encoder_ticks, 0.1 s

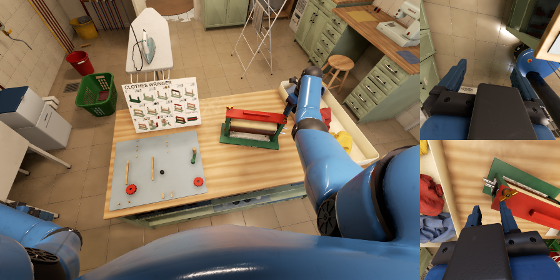R joints 30 51 42 1 -94 136, 622 -524 1065, 0 1 -100, -24 97 1, 40. L joints 62 26 71 0 -97 -62, 322 670 976, 0 0 -100, 0 -100 0, 94. Torso joints 841. Base. Head -10 58. Camera 99 -10 1753, 52 -9 -85, -17 -99 0
2389,2629,2530,2055,982,3597,40,2754,2349,2854,2048,941,1342,94,841,0,0,2048,1935,2707

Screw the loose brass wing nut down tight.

2403,2593,2599,2051,953,3537,40,2754,2348,2855,2048,941,1342,94,841,0,0,2048,1934,2707
